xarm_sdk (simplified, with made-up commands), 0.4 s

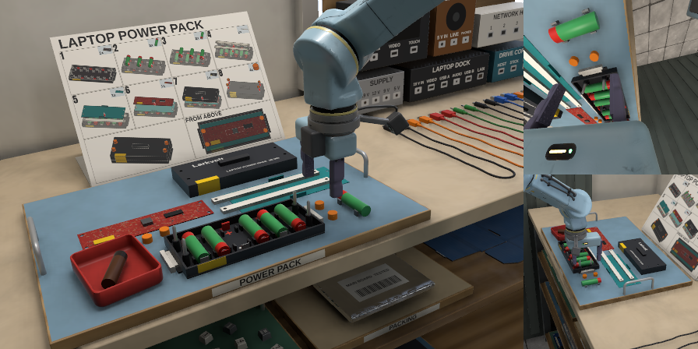R 422 168 85, 0 0 -100, -100 7 0, 72. Base. Camera -128 553 416, 82 -40 -42, -47 -88 -6
arm.set_servo_cartesian([422.5, 167.9, 84.5, 179.7, 0.1, -94.1])
arm.set_gripper_position(850)
base.move(0.0, 0.0, 0.0)

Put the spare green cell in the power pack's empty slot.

arm.set_servo_cartesian([419.2, 110.3, 63.1, 179.4, 0.1, -90.3])
base.move(-0.2, 0.0, 0.0)
